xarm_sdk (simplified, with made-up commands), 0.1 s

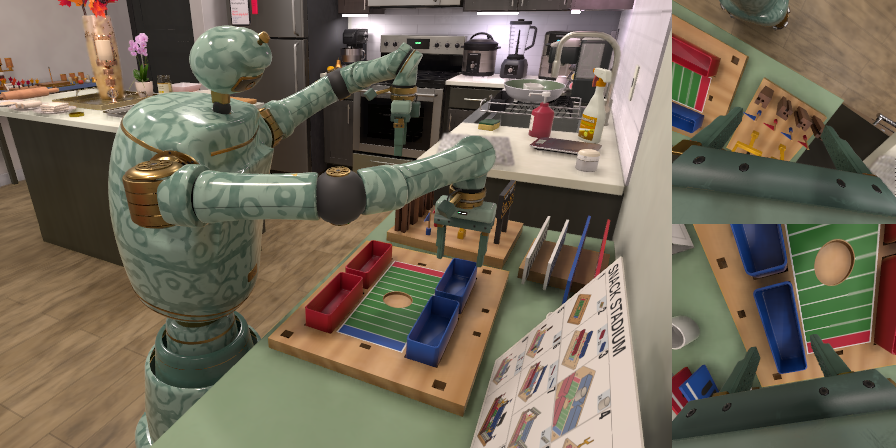R 638 -25 109, 1 0 -100, -97 26 -1, 71. L 478 303 252, 0 0 -100, 0 100 0, 110. Base. Camera 564 -907 566, -19 89 -41, 98 21 0
right.set_servo_cartesian([638.3, -25.4, 108.8, -179.6, -0.1, -105.0])
right.set_gripper_position(548)
left.set_servo_cartesian([478.2, 303.2, 252.3, -180.0, 0.0, -179.9])
left.set_gripper_position(850)
base.move(0.0, 0.0, 0.0)

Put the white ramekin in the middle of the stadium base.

right.set_servo_cartesian([638.3, -25.4, 108.7, -179.5, -0.1, -105.0])
left.set_servo_cartesian([478.1, 303.1, 252.3, -180.0, 0.0, -179.9])
base.move(0.1, 0.1, -0.1)
